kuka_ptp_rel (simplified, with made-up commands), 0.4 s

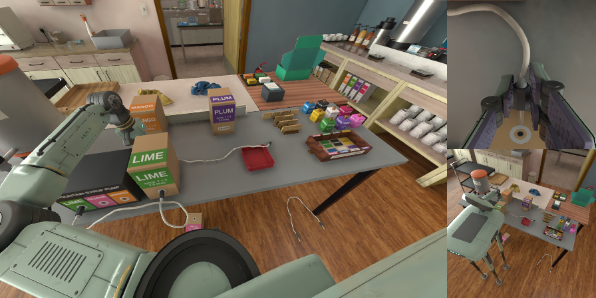R joints -64 92 83 88 -101 -88 -19, 773 139 856, 7 -20 -98, 11 97 -19, 16. Torso joints 615. Base. Camera 231 -26 1343, 64 -22 -74, -32 -95 0

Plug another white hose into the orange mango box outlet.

PTP_REL {A1 0.98, A2 -0.14, A3 -0.11, A4 -1.22, A5 0.62, A6 0.50, A7 0.06}
GRIP(11.5)
